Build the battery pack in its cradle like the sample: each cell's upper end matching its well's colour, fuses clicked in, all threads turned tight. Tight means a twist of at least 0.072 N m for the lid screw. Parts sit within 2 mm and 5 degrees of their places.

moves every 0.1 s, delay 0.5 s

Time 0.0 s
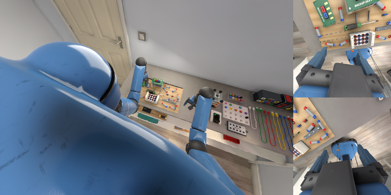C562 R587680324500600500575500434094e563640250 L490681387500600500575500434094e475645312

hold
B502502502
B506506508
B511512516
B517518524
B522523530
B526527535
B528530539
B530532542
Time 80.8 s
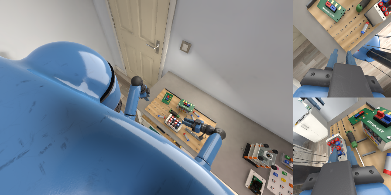C562 R575694304430550550570537561029e560650219 L503682347532595498494500400030e467652275

R516504506478522511500
R516504507479523511500
R517504507479524511500
R516504506480524510500
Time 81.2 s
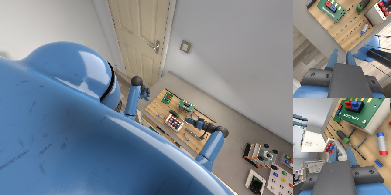C562 R582696307437558551574564519029e563649221 L503682347532595498494500400030e467652275

R516504506481524510500
R516504506481525511500
R517504506481526511500
R516504505481526510500
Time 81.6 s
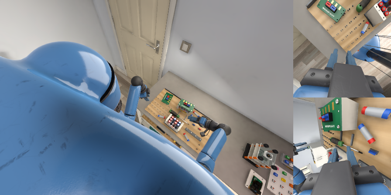C562 R589698310444565550560574471029e566648224 L503682347532595498494500400030e467652275

R516504506483526510500
R516504506483527510500
R516504505483527510500
R517503506484527510500
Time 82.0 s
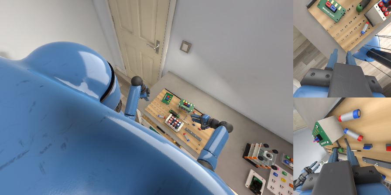C562 R597700313451572549530567432029e569647228 L503682347532595498494500400030e467652275

R516503506485528510500
R516503506485528510500
R515504505485527509500
R514503505487525508500
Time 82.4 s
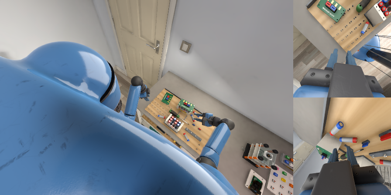C562 R604702315459578547488547412029e572645231 L503682347532595498494500400030e467652275

R511502503490520506500
R508502502493515505500
R505500502496508503500
R502500500
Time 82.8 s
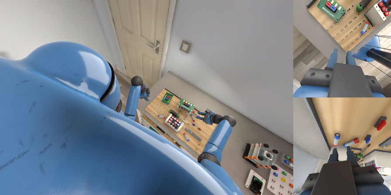C562 R611704318465583543446520418029e576643236 L503682347532595498494500400030e467652275

hold
hold
R499505500
R499511500500499499500
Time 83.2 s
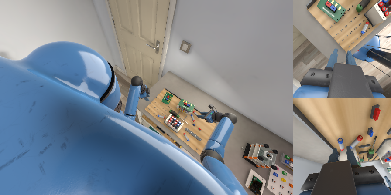C562 R616705319469586540422502437029e579640239 L503682347532595498494500400030e467652275

R500515500
R500517500500499500500
R500514500
R500508500
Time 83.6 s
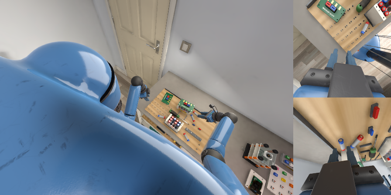C562 R617705319469587540421500439029e580640240 L503682347532595498494500400030e467652275

R500504499
hold
hold
R500499500500500500470
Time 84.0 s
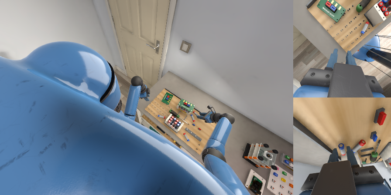C562 R616712319469587539422500438029e581639241 L503682347532595498494500400030e467652275

hold
hold
hold
hold
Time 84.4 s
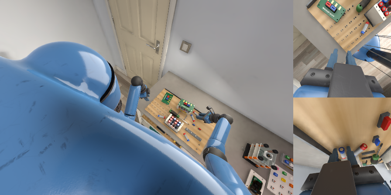C562 R616714319469587539422500437029e582638242 L503682347532595498494500400030e467652275

hold
hold
hold
R500490500
R500479500
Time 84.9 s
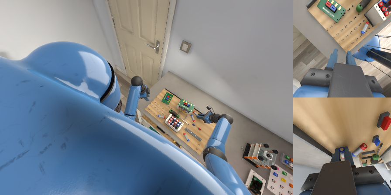C562 R616714319469587539422500437017e582638242 L503682347532595498494500400030e467652275

R499470500500500499500
R498464500501499497500
R495462499503497493500
R491465498505496488500
R486471496507493482500
R482474495508490476500
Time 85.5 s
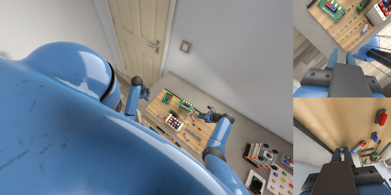C562 R616709319469587539422500437016e580639240 L503682347532595498494500400030e467652275

R478477494508488472500
R474478493507487471500
R472480493506485471500
R471482493505484472500
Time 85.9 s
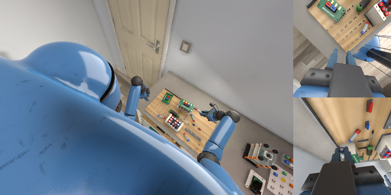C562 R614694319478588542425512435016e574644235 L503682347532595498494500400030e467652275

R470485492503483472500
R470488492501482473500
R469491492499481473500
R469494492499481473500
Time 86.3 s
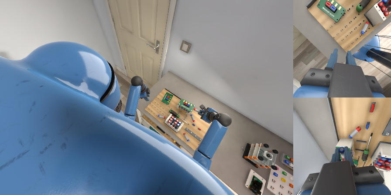C562 R605683316506586550449546427016e558650222 L503682347532595498494500400030e467652275

R469497492498480474500
R469500493497479475500
R469503493496479476500
R469506493496479475500
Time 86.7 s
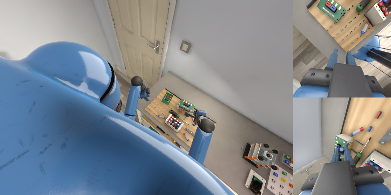C562 R592676313527577558493562422016e548652206 L503682347532595498494500400030e467652275

R470509493496478475500
R471511493496478476500
R473512494496480478500
R475512495497482480500
